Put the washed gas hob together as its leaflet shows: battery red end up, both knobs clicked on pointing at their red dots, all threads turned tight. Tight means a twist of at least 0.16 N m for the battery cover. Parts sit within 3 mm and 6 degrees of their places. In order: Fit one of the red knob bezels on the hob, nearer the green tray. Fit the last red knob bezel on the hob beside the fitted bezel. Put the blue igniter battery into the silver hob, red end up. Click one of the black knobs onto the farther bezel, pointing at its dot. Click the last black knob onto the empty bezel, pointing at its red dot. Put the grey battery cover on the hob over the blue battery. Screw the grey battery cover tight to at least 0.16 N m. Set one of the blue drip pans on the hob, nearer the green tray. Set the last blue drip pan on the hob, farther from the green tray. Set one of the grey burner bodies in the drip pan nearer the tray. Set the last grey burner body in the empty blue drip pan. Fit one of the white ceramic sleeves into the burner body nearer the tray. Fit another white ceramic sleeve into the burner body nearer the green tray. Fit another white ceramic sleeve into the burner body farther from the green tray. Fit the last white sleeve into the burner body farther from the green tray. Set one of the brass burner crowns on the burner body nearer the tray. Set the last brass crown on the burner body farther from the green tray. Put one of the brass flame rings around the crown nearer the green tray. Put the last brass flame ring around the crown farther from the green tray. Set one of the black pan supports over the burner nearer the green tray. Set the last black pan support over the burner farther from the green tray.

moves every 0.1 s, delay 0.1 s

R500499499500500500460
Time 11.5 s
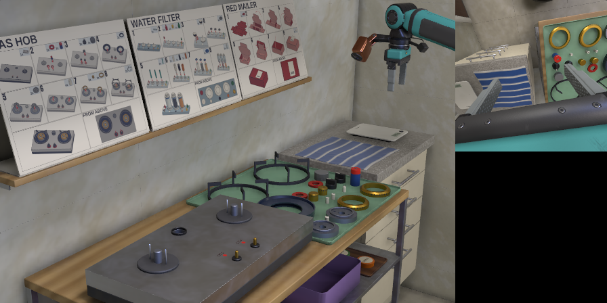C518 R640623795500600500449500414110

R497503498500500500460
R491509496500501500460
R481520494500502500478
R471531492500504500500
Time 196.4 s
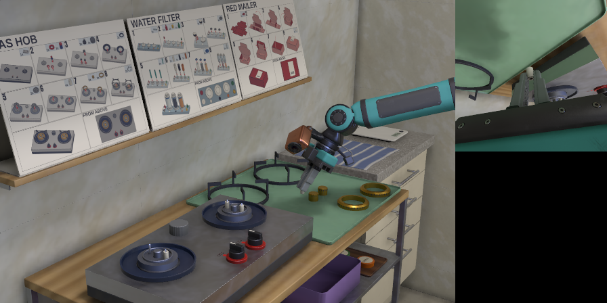C518 R551678702450584481536500407010

R445478430499508501500
R443479431499508501500
R442480431499508501500
R441482432500508501500
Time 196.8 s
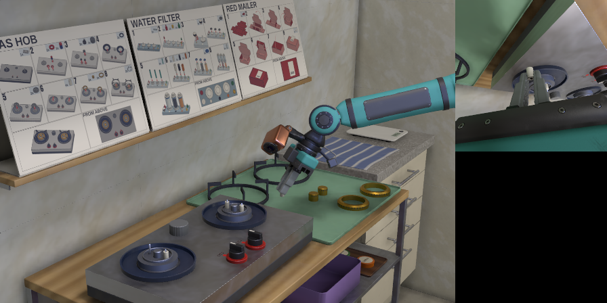C518 R534671681448584485528500404010

R440484433500507501500
R439486434500507501500
R437488436499507501500
R435490438499507501500
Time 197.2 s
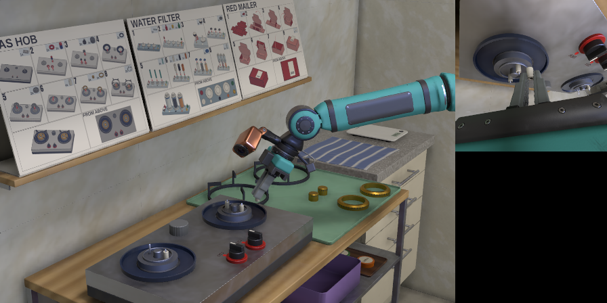C518 R516667661447584490520500402010

R434492439499507501500
R433495440500507501500
R432497441500507501500
R431498442500507502500
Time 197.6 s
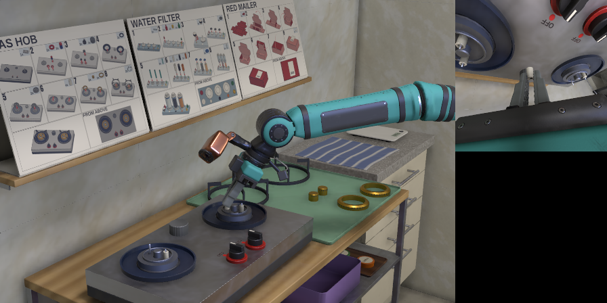C518 R496664642447584493512500401010

R431499443500506502500
R431499444500506501500
R433500445500505501500
R439503450500504501500
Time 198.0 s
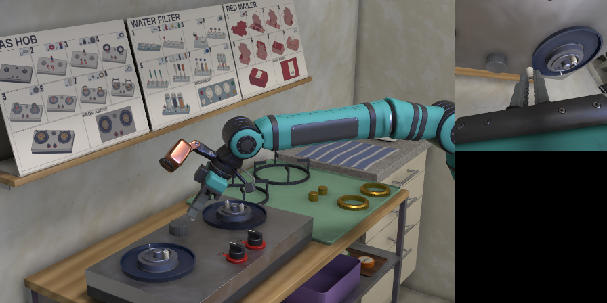C518 R474664624446584497505500400010

R448507456500503501500
R461510467
R473512477500502501500
R485510488
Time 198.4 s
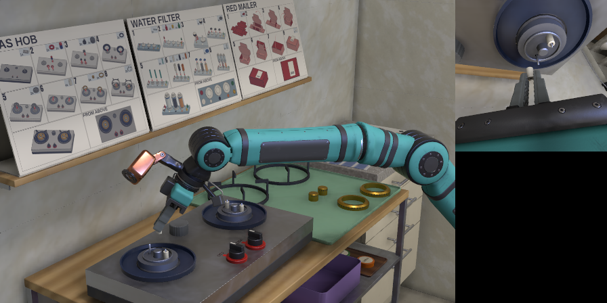C518 R457666609446584500501500400010

R493505495
hold
hold
hold
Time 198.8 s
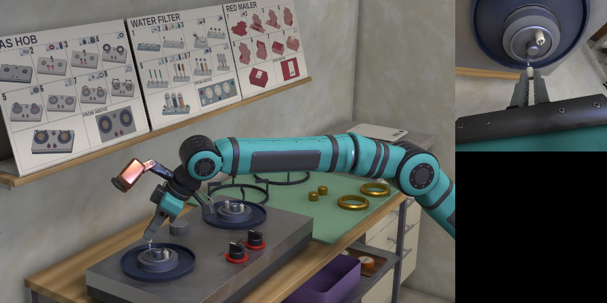C518 R452669606445584500500501400010

hold
hold
R502498501
R503498502
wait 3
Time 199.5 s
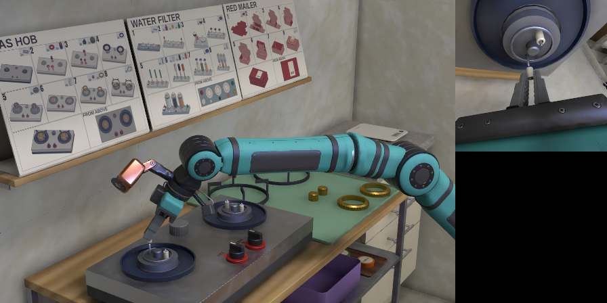C518 R453669607445584500500501400010

hold
R501499500
R501501501
R501503501
R501504501
R501504500
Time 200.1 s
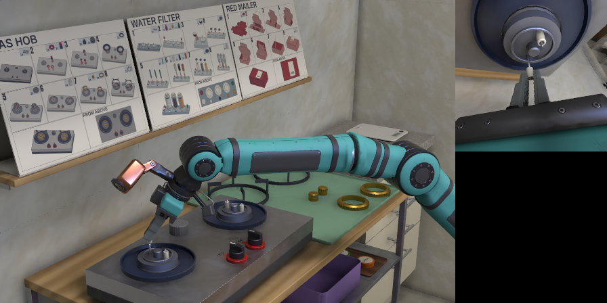C518 R453670607445584501500501400010

R501505500
R502505500
R502505501
R502505501
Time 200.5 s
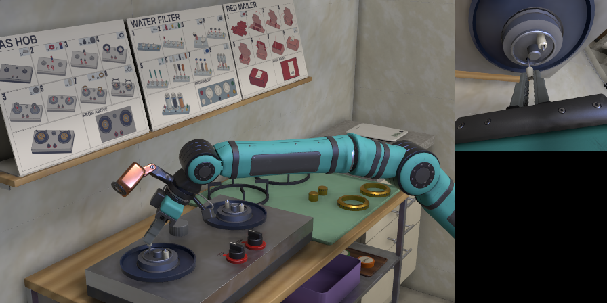C518 R452672607445584500500501400010

R502505501
R501505500
R501505500
R501505500
